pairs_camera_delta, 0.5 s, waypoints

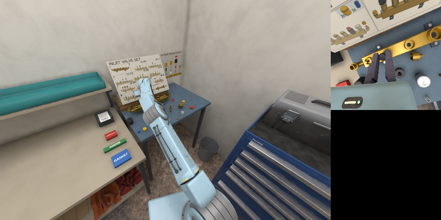R -187 -119 947, -24 30 92, 91 -26 32, 14. Head -13 38. Camera 1460, 0 -78 -62

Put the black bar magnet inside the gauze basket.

position x=+2 y=+6 z=+6 grip=-14 | head pan=+0.0 tilt=-0.2
